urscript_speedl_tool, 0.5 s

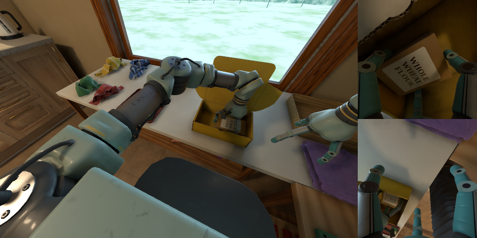R 425 373 223, -2 99 14, -52 10 -85, 142, tips 0 -82 147, 71 41 147, -70 41 147. L 255 483 388, 0 100 0, -92 0 38, 116, tips 0 68 148, 59 -32 147, -57 -31 147. Base. Head 23 49. Camera 521, 0 75 66, 100 0 0

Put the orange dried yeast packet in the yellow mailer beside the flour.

speedl(in_tool([0.000, 0.000, 0.000, 0.00, 0.00, 0.00]), a=5) # right
rq_move(0) # right
set_thumb([0.000, 0.000, 0.000]) # right
set_index([0.000, 0.000, 0.000]) # right
set_middle([0.000, 0.000, 0.000]) # right
speedl(in_tool([0.001, 0.003, -0.105, 0.00, 0.00, 0.00]), a=5) # left
rq_move(28) # left
set_thumb([0.000, 0.004, -0.002]) # left
set_index([0.003, -0.005, 0.000]) # left
set_middle([-0.009, -0.005, 0.000]) # left
set_base([0.000, 0.000, 0.000])
set_head([0.00, 0.00])
